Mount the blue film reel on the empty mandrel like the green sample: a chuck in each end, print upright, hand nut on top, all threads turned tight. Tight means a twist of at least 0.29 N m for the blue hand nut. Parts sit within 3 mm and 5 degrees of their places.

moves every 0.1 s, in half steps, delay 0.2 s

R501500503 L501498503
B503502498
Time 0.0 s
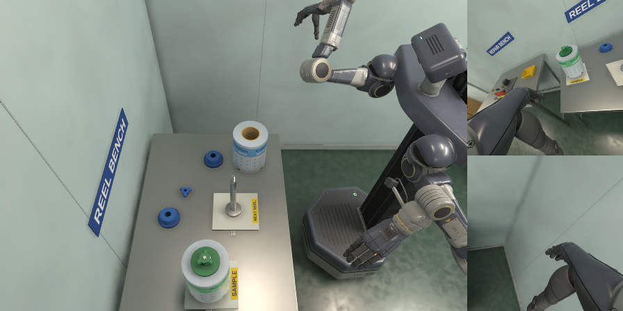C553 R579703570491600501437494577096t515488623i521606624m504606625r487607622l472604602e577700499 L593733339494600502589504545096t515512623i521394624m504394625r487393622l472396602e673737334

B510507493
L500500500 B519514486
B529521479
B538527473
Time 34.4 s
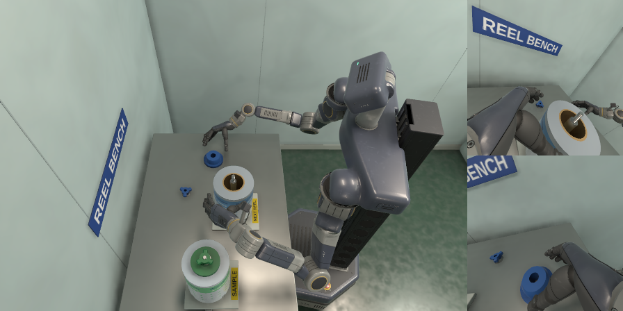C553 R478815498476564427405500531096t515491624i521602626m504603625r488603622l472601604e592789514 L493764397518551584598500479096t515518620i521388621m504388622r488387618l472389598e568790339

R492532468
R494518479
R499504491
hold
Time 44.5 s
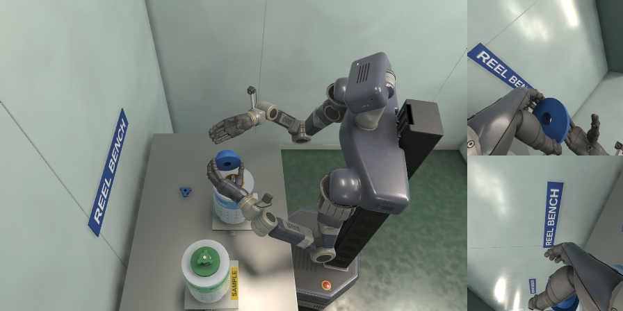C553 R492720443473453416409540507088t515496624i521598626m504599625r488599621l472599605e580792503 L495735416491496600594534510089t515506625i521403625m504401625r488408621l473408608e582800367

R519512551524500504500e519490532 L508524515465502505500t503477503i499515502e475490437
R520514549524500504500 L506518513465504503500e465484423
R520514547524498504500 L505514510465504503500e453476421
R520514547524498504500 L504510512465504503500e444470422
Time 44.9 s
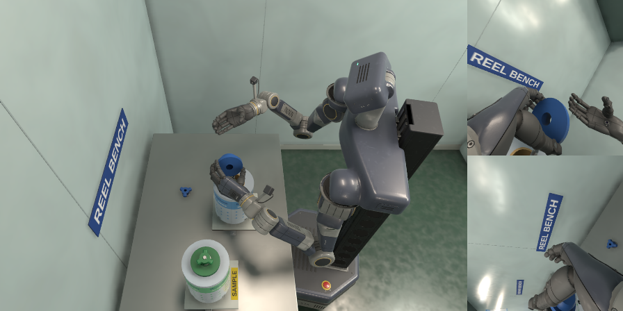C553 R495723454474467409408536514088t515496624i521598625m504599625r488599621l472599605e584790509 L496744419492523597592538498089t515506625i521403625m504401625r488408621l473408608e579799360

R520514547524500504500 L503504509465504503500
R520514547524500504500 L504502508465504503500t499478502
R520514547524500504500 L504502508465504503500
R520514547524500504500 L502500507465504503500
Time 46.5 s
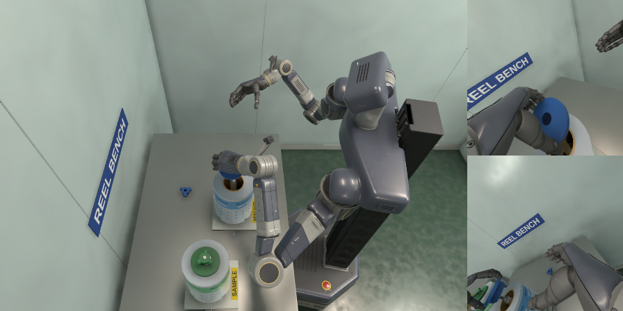C553 R511739494474534410405508530088t515496624i521598625m504599625r488599621l472599605e598782525 L498746421499597526586514452089t515505625i521403625m504401626r487409621l473408608e522745330

R510502514516500501500 L507498498472506501500
R506500508512500502500 L505500497478504501500t501478502
R503500503508500501500 L505502497487502500500
L503500499494502500500
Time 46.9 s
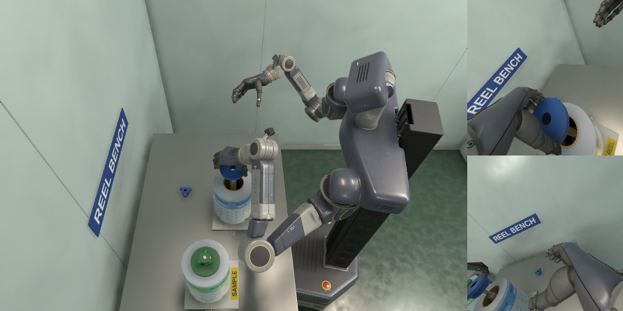C553 R514741500473546416405502531088t515496624i521598625m504599625r488599621l472599605e600780527 L499746420499600502584502446089t514505625i521403625m504401626r487409621l473408608e515732335

hold
hold
hold
hold
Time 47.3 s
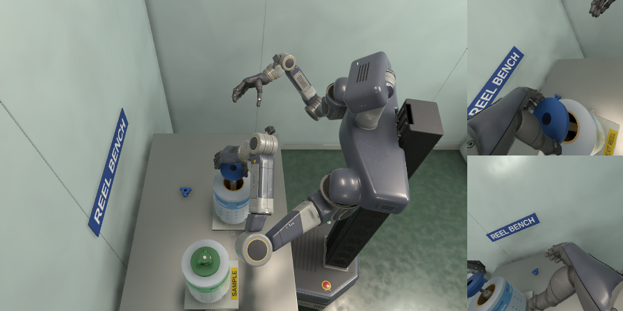C553 R514741501473549417405500531088t515496624i521598625m504599625r488599621l472599605e600779528 L500747420499600495583498444089t515505625i521403625m504401626r487409621l473408608e514729337

R503498497
L503496497
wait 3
L501508498497500501500
L501520498497500503500e503498497
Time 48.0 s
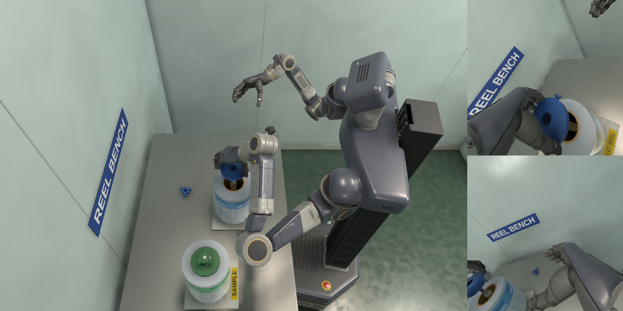C553 R514741500473549417405500531088t515496624i521598625m504599625r488599621l472599605e600779528 L500746420499600495583498445089t515505625i521403625m504401626r487409621l473408608e514729337

L500534500497500503500e504510495
L501542498
L503538499
L503528499t502478502m499508500r501502501
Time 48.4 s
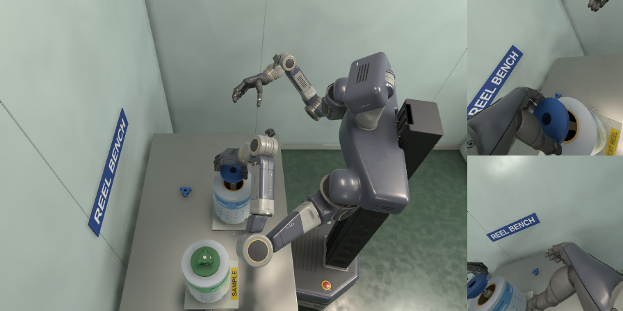C553 R514741500473549417405500531088t515496624i521598625m504599625r488599621l472599605e600779528 L499751420497600493583499445089t515505625i521403625m504401626r487409621l473408608e514730336

L503518499
R503498499 L503514499
L503514499
L503514499
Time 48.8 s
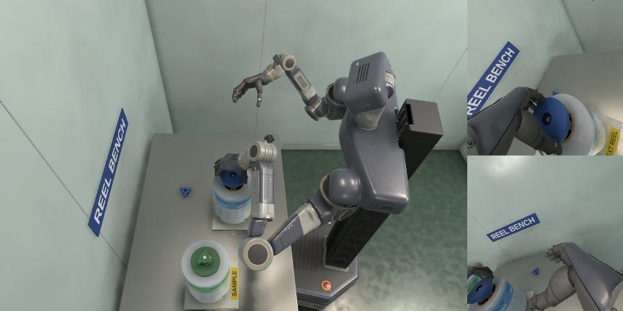C553 R514741500473549417405500531088t515496624i521598625m504599625r488599621l472599605e600779528 L499758420497600493583499445088t516505625i521403625m504402626r488409622l473408608e515735335

Lt499478502
hold
hold
L503508499
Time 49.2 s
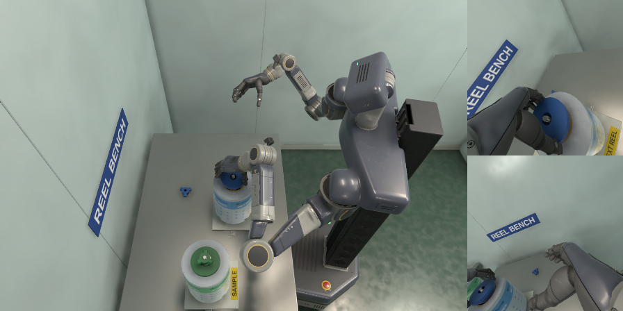C553 R514741500473549417405500531088t515496624i521598625m504599625r488599621l472599605e600779528 L499761420497600493583499445088t516505625i521403625m503402626r488409622l473408608e516737335

L503520499
L501524498
L500522500t498477502m501507500
L502514501e503502497
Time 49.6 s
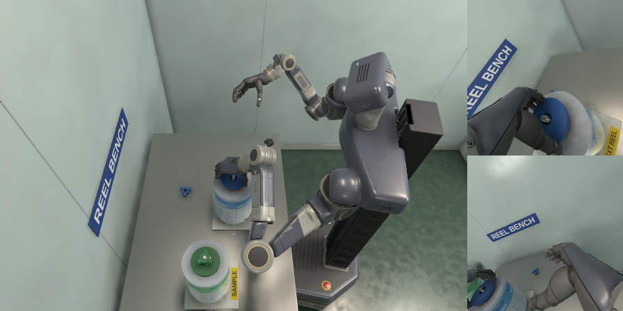C553 R514741500473549417405500531088t515496624i521598625m504599625r488599621l472599605e600779528 L500763420497600493583499445088t516506625i520403625m503402626r488409622l473408608e517738335

hold
L501500498
hold
Lt500483502i500511501m500505500r500501500
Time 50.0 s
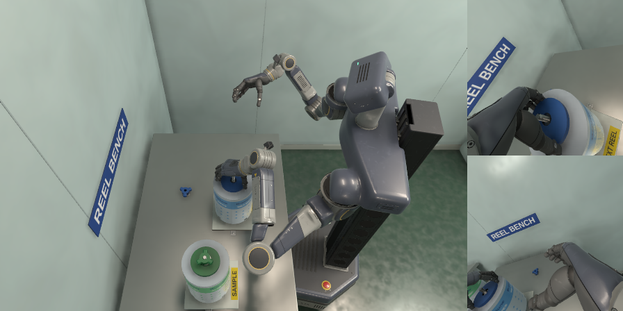C553 R514741500473549417405500531088t515496624i521598625m504599625r488599621l472599605e600779528 L499766420497600493583499445088t514506624i521403625m504402625r488409622l473408608e517739334

Lt500494501i500504500m500502500
Lt500501500i500499500m500499500r500499500l500499500
Lt500502500i500498500m500498500r500497500l500498499
Lt500502500i500499501m500496500r500496500l500497499
Lt500503499i500498500m500495500r500495500l500495498
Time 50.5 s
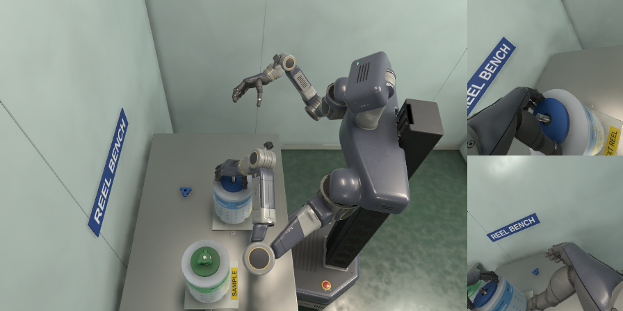C553 R514741500473549417405500531088t515496624i521598625m504599625r488599621l472599605e600779528 L499766420497600493583499445091t515508624i521403625m504402625r488409622l473408608e518739334

Lt500505498i500492498m500491499r500489499l499487494
Lt500504499m500491499
Lm500494499r500491499
Lm500499500r500495500
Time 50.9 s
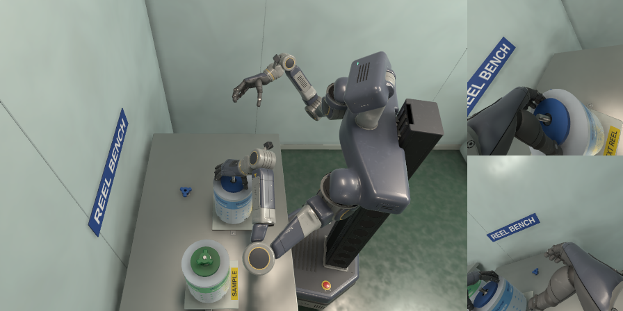C553 R514741500473549417405500531088t515496624i521598625m504599625r488599621l472599605e600779528 L499766420497600493583499445096t515511623i521399625m504396625r488402622l473402606e518739334

R499500496502498501500 L503496499m500502500
R487512483508494503500 L503482499
R472526470514492503500 L501468498
R456540456521488501500 L499462496505498497500
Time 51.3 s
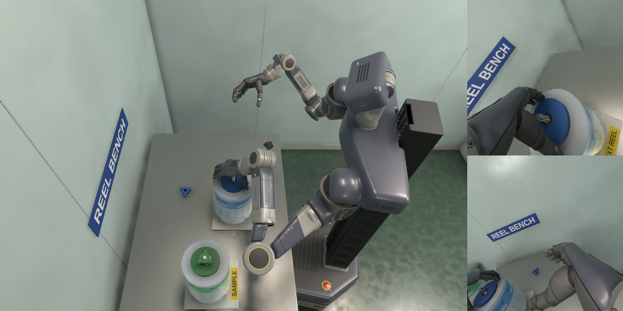C553 R514741500473550417405500531088t515496624i521598625m504599625r488599621l472599605e600779528 L499766420497600493583499445096t515514622i521393623m504391624r488393621l472396603e517739334

R444550448525482502500 L499464489510496495500
R438558446527480503500e458490505 L495474477515494492500
R435560447528480503500 L491486470520494490500
R435560447528480503500 L492492461523494489500
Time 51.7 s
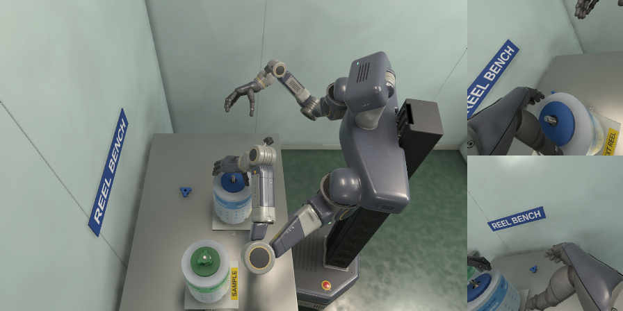C553 R505750492481560423402495521088t515496624i521598625m504599625r488599621l472599605e593779528 L499759419499600497584499446096t515514622i521393623m504392624r488392621l472396603e517737333

R434560446528478503500 L489494456525494489500e555546455
R433560448529478501500 L489494452525494489500
R431560448529480501500 L489494452525494489500
R431558448528482503500 L489494452523494489500
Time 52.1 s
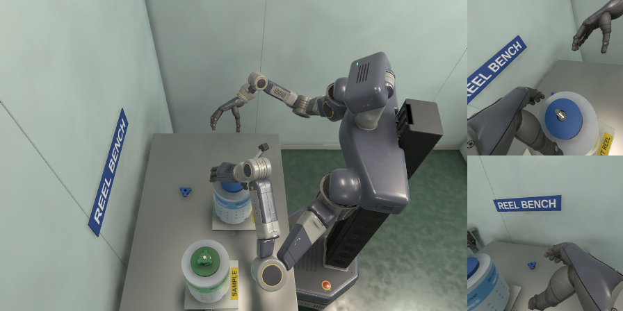C553 R490764481491575435400491503088t515496624i521598625m504599625r488599621l472599605e582776528 L497757412507599514586501450096t515514622i521393623m504392624r488393621l472396603e527746324

R432556446528482505500 L487494449523492489500
R432556444528482505500e427466478 L489492450523492489500
R431554441528482503500 L489492450523494489500
R434552440528484503500 L489492452523494489500
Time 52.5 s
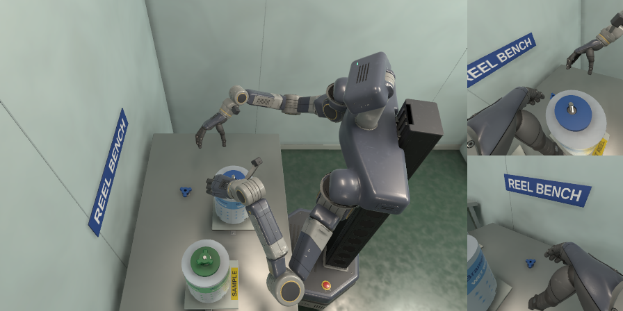C553 R475778469499588452402491485088t515496624i521598625m504599625r488599621l472599605e567770525 L494755402514594532589502455096t515514622i521393623m504392624r488393621l472396603e539757319

R437554437528484505500 L490492453523494487500e535524495
R439556437527484507500 L490492454523494489500e531520496
R442558439527486507500 L491494457523494489500
R451564444528486505500 L494496466520494490500
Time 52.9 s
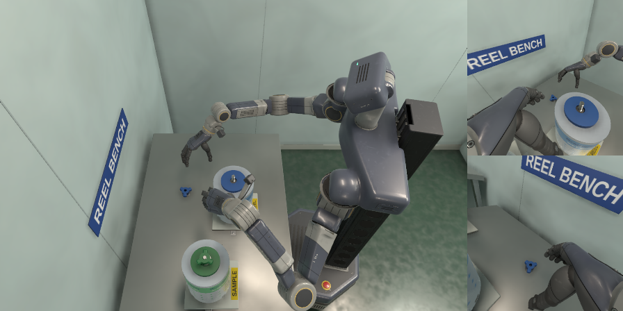C553 R461790457503596472405494470088t515496624i521598625m504599625r488599621l472599605e551762516 L492753392520585549591502459096t515514622i521393623m504392624r488393621l472396603e548763317

R461568451526486504500 L496496473518494491500
R477562469522488505500 L497498482515496492500
R489548484515492505500 L501498492511496493500
R497526495508496503500 L503498499505498497500
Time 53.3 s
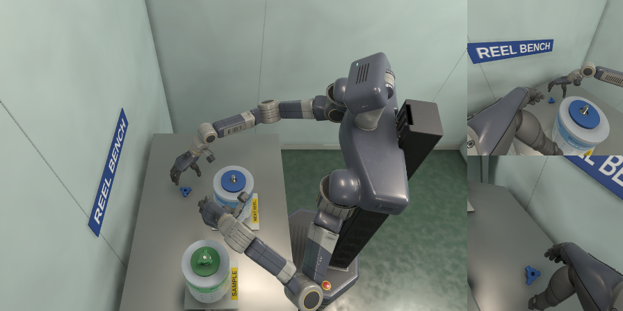C553 R449805445502600492409498458088t515496624i521598625m504599625r488599621l472599605e539758501 L490752384524574563593501464096t515514622i521393623m504392624r488393621l472396603e554768318

hold
hold
hold
hold
